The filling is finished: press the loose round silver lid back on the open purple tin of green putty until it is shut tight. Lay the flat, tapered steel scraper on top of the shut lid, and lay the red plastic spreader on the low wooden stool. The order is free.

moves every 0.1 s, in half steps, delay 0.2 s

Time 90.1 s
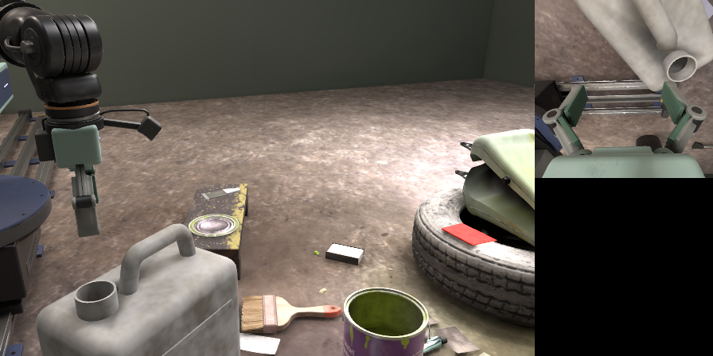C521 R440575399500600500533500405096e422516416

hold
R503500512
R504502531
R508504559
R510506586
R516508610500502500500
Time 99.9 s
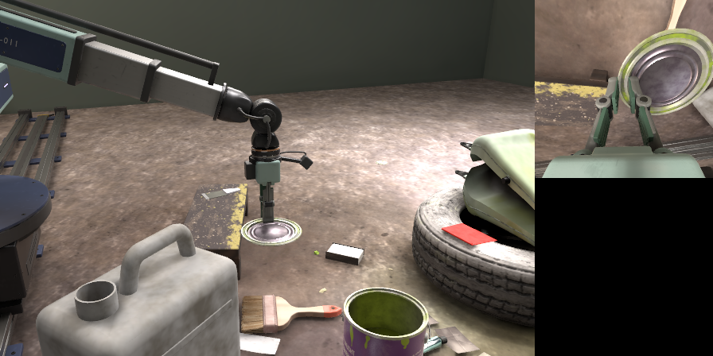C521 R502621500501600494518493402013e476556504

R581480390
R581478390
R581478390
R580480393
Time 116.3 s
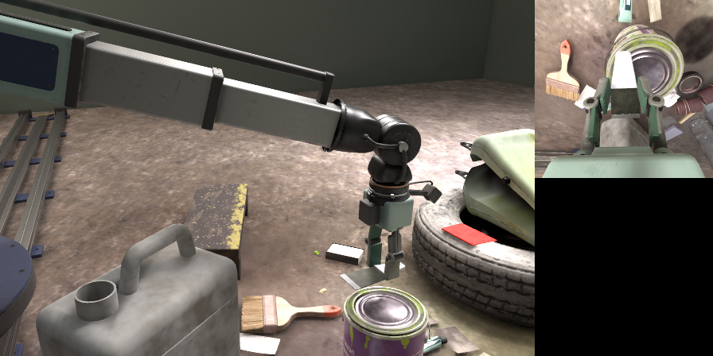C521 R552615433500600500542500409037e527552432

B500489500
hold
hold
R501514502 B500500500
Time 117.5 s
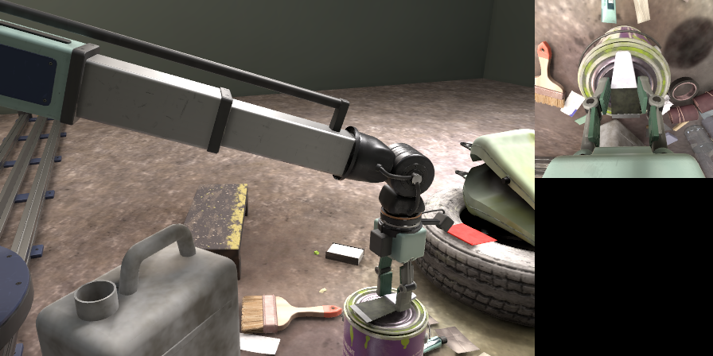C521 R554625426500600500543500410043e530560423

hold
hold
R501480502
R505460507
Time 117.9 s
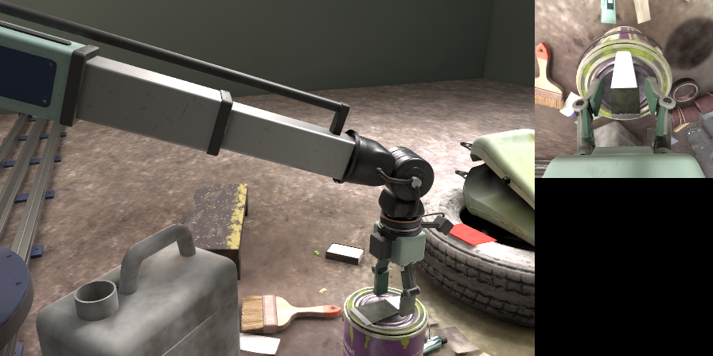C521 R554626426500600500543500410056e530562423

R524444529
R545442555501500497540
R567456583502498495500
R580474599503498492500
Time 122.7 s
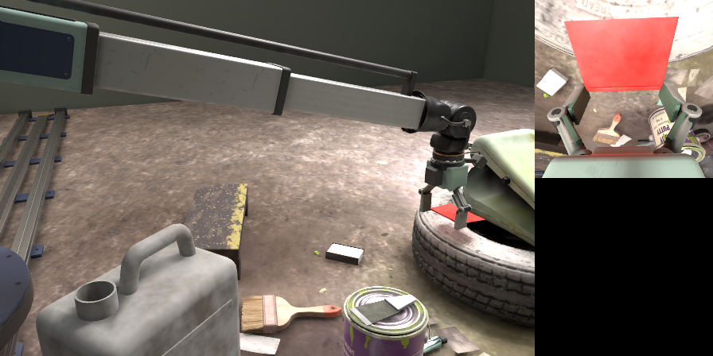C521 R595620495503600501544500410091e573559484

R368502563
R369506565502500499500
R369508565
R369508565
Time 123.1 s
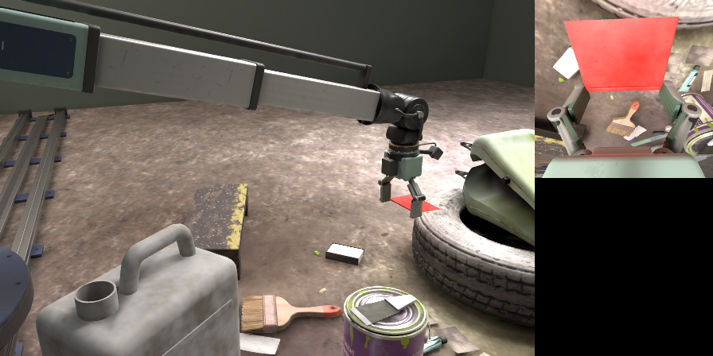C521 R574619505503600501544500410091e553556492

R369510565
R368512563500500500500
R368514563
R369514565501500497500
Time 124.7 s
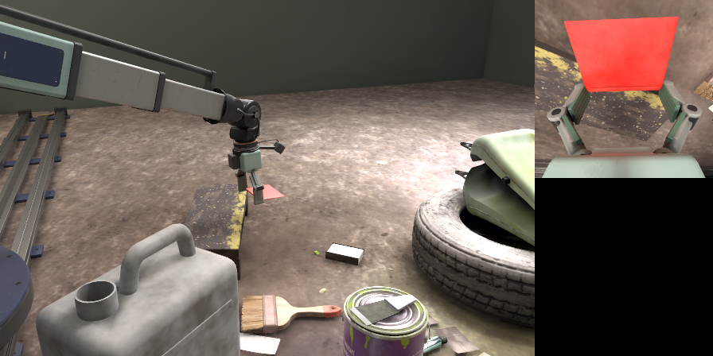C521 R486628547506600503544500410091e471563527

R375528560
R387540556
R417552539
R449558524
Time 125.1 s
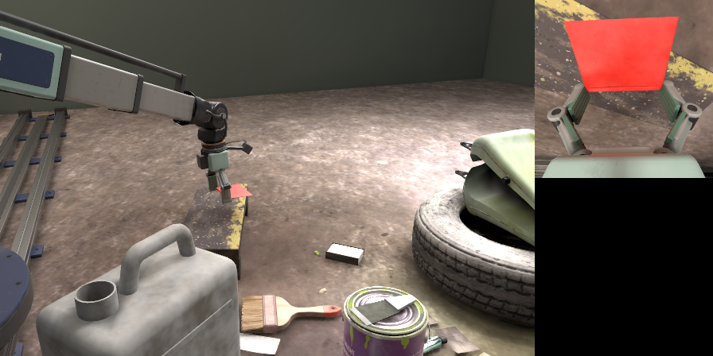C521 R465632558506600502544499410091e451566536

R477554511
R491540506
R498528501
R500522500
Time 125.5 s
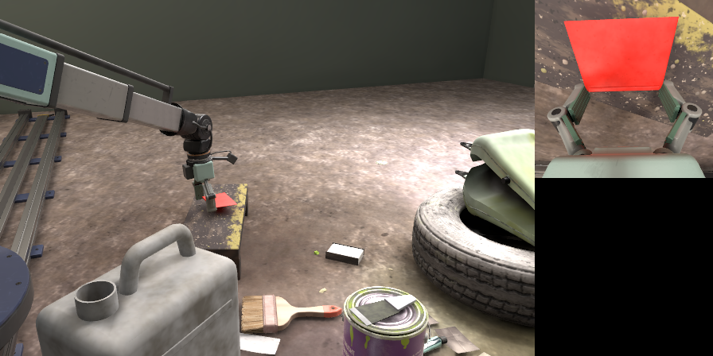C521 R457641562506600502544500410091e442574540

R500516500
R500512500
hold
hold
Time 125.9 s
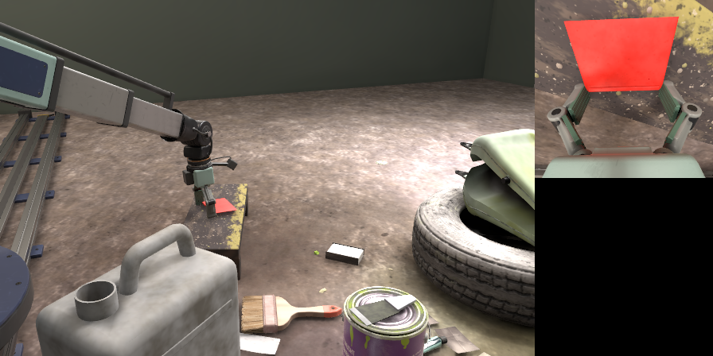C521 R456645562506600503544500410091e442578541

hold
R500502500500500500505
hold
hold
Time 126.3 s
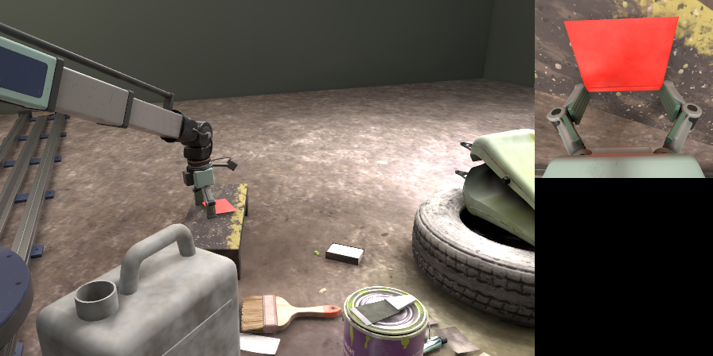C521 R456645562506600503544500410091e442578541

hold
R500490500
R500474500
R500450500499500503500
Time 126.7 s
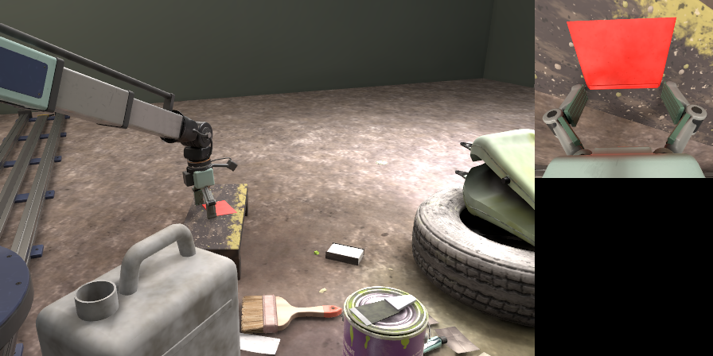C521 R456645562506600503544500410096e442578541

R500426500498500505500
R500410500497500508500
R500402500497500508500
R499412498496500506500
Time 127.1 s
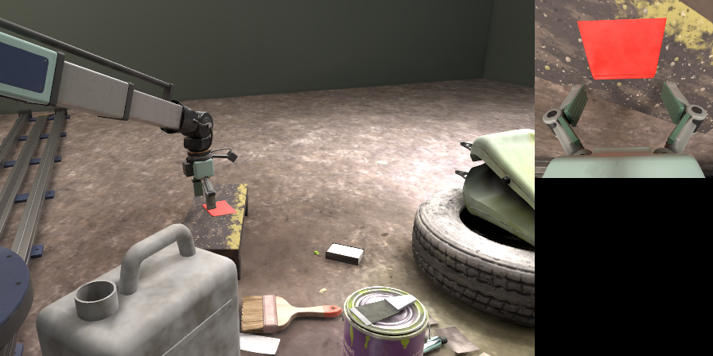C521 R456637562504600502544500410096e442572541

R499428498498500505500
R499450498
R500472500499500503500
hold
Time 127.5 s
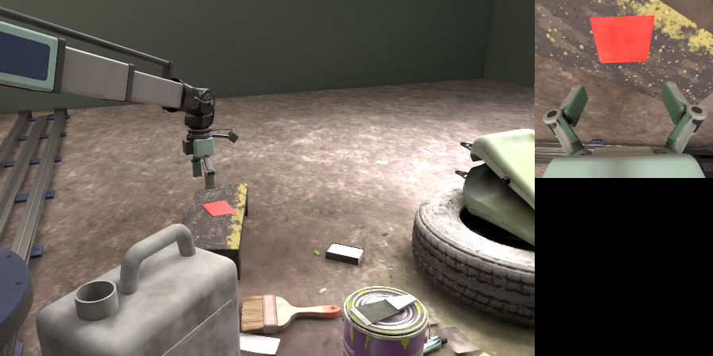C521 R456623562501600501544500410096e444559541

hold
hold
hold
hold
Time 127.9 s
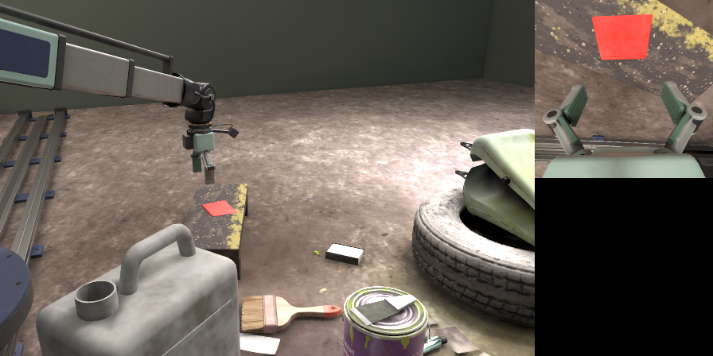C521 R456620562500600500544500410096e445556541

hold
hold
hold
hold
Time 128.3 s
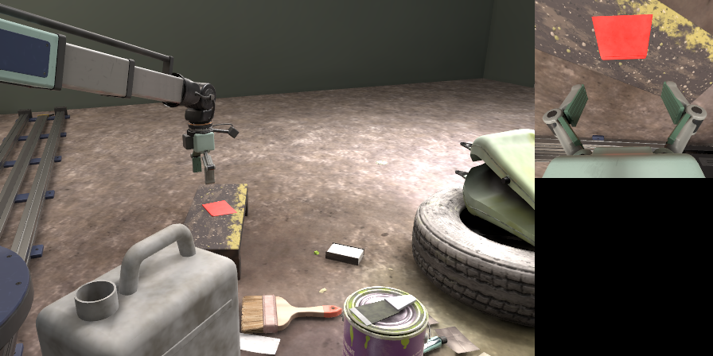C521 R456620562500600500544500410096e445556541

hold
hold
hold
hold
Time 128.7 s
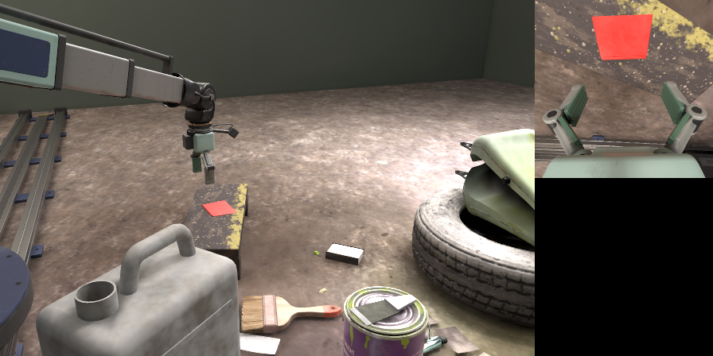C521 R456620562500600500544500410096e445556541

hold
hold
hold
hold
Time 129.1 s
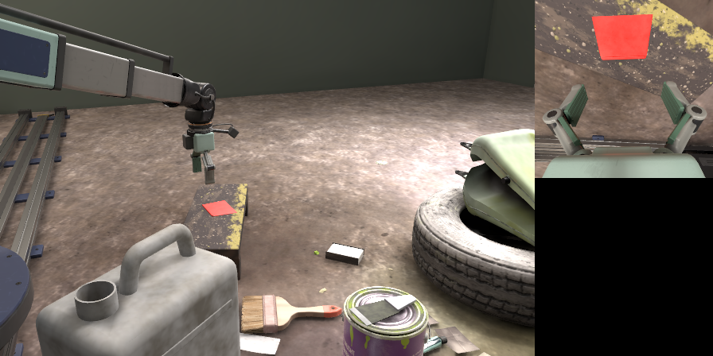C521 R456620562500600500544500410096e445556541

done
